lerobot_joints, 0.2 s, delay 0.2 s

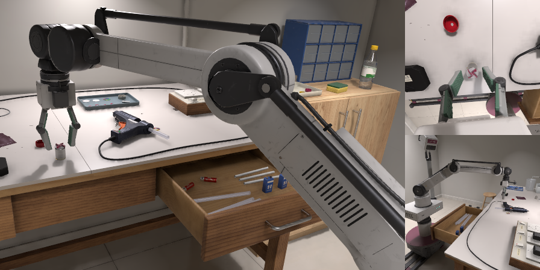R joints -21 57 92 0 90 18, 857 323 167, 0 0 -100, 5 -100 0, 44. Torso joints 69. Camera -51 484 559, 78 -50 -37, -51 -86 7
{"j1.pos": -21.3, "j2.pos": 57.3, "j3.pos": 91.8, "j4.pos": 0.1, "j5.pos": 90.1, "j6.pos": 18.2, "grip.pos": 35, "t1.pos": 68.5}

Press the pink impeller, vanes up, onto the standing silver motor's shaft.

{"j1.pos": -21.5, "j2.pos": 56.2, "j3.pos": 85.5, "j4.pos": 0.1, "j5.pos": 90.1, "j6.pos": 18.4, "grip.pos": 35, "t1.pos": 68.6}
